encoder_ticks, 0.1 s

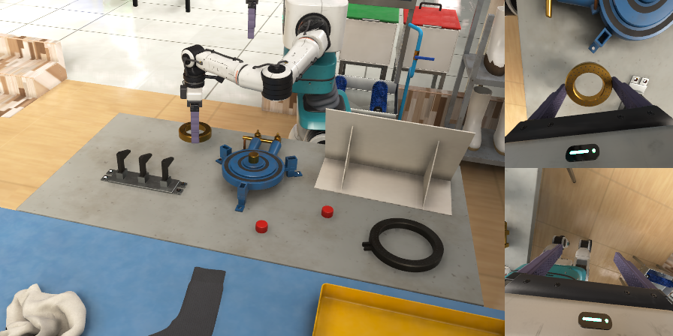R joints -21 143 54 134 -42 71 -110, 266 -150 1091, 0 0 -100, 0 -100 0, 128. L joints 71 70 -73 108 83 -90 -135, 426 364 909, 2 0 -100, -14 99 0, 110. Torso joints 377. Base. Camera 197 1797 1722, 2 -83 -55, -100 -4 3
1804,3672,2667,3568,1576,2850,796,128,2854,2847,1216,3276,2989,1025,509,110,377,0,0,2048

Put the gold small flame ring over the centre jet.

1804,3671,2667,3569,1575,2850,797,128,2862,2967,1248,3364,3044,996,535,99,377,0,0,2048
